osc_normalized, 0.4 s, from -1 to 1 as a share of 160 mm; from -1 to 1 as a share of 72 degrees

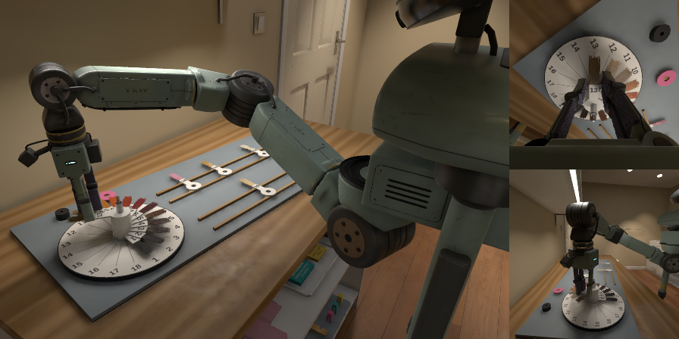R 723 195 101, -4 -6 -100, 78 -62 1, 26. Base. Camera 120 564 518, 46 -76 -45, -85 -53 3

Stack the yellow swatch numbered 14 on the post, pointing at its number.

[0.006, -0.106, 0.249, 0.000, 0.000, -0.047, 0.49, 0.000, 0.000, 0.000]
